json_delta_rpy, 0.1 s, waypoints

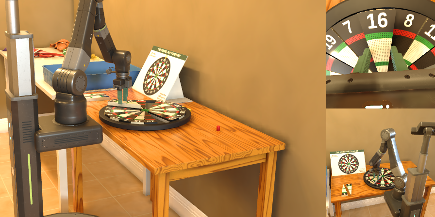R 384 150 67, 0 0 -100, 81 58 0, 40. Base. Camera -535 -2010 700, 45 85 -28, 88 -47 2

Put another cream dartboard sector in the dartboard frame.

{"arm": {"position": {"x": -0.2, "y": 0.0, "z": -2.8}, "rotation": {"roll": 0.0, "pitch": 0.1, "yaw": -0.1}, "grip": 0.27}, "base": {"forward": 0.3, "left": 0.2, "turn_left": 0.0}}
